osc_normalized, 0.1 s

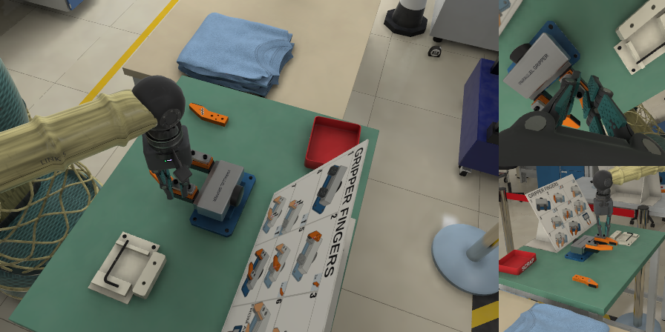R 762 -38 102, 0 -1 -100, -82 -57 1, 16. Camera 1060 -401 787, -21 55 -81, 92 38 2

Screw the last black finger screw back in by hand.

[0.004, -0.002, -0.003, 0.000, 0.001, -0.014, 1.00]
